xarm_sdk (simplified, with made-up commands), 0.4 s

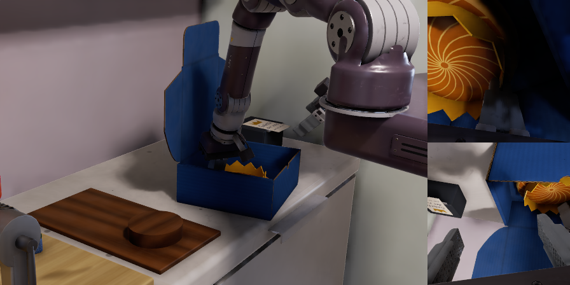R 419 -182 188, 72 2 -69, -33 89 -31, 94. L 542 4 51, 33 -13 -94, 35 94 0, 2. Base. Camera -370 951 555, 66 -68 -30, -71 -70 4
right.set_servo_cartesian([418.5, -181.6, 188.4, -156.2, 40.7, -144.0])
right.set_gripper_position(850)
left.set_servo_cartesian([541.7, 4.3, 50.8, -179.8, 20.5, 159.7])
left.set_gripper_position(15)
base.move(0.0, 0.0, 0.0)

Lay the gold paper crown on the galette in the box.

right.set_servo_cartesian([418.7, -181.7, 188.3, -156.1, 40.7, -143.9])
left.set_servo_cartesian([541.8, 4.3, 51.5, -179.8, 20.3, 159.6])
left.set_gripper_position(168)
base.move(0.1, 0.1, 0.0)
